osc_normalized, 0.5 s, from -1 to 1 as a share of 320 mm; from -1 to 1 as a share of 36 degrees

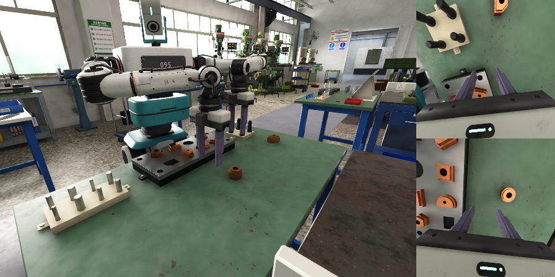R 504 -41 890, -2 0 -100, 99 17 -2, 64. L 388 199 907, 0 -1 -100, 100 4 0, 54. Base. Camera 966 -387 1184, -75 55 -36, 60 80 -2

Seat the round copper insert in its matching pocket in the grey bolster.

[0.154, 0.181, -0.020, -0.012, -0.003, 0.000, 0.00, 0.140, 0.399, -0.002, 0.006, 0.002, -0.112, 0.16, 0.000, 0.000, 0.000]
